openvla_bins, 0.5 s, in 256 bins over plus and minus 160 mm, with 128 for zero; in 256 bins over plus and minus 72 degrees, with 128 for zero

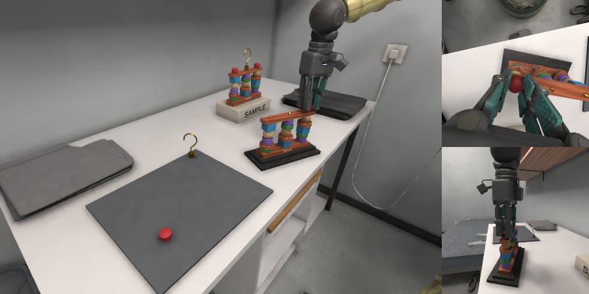R 269 -137 725, -1 86 51, -94 17 -30, 23. Camera 1204, 1 -86 -52

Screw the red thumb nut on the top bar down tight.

128 128 127 127 213 179 28
